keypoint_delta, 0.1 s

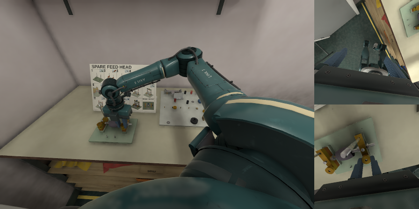R -172 411 332, -1 100 -1, 99 1 -15, 23. L -316 165 1, 0 100 0, 74 0 67, 110. Base. Head -42 40. Camera 1330, 0 64 77, 100 0 0

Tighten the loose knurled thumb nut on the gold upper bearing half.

R497500501528500505476500495 L500500500 B500500500 E501500
